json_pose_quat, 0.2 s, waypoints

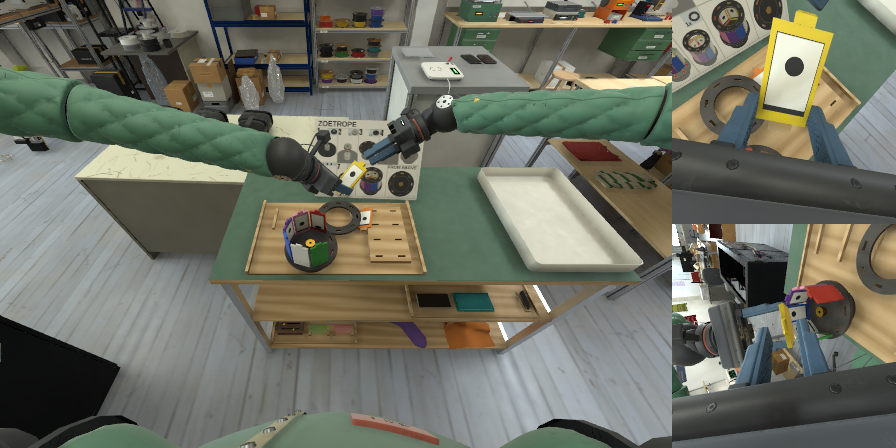R 748 -93 336, -11 84 -53, 35 -47 -81, 26. L 699 -11 281, 43 -57 -69, -80 -60 -1, 51. Base. Head 0 48. Camera 145 -1 745, 66 1 -75, 1 -100 0
{"right": {"position": [0.748, -0.093, 0.336], "rotation": [0.482, -0.856, -0.183, -0.042], "gripper": 0.026}, "left": {"position": [0.699, -0.011, 0.281], "rotation": [0.173, 0.822, -0.413, 0.350], "gripper": 0.051}, "base": [0.000, 0.000, 0.000], "head": [0.007, 0.837]}

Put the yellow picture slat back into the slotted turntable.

{"right": {"position": [0.743, -0.081, 0.327], "gripper": 0.022}, "left": {"position": [0.698, -0.011, 0.281], "gripper": 0.041}, "head": [0.006, 0.835]}
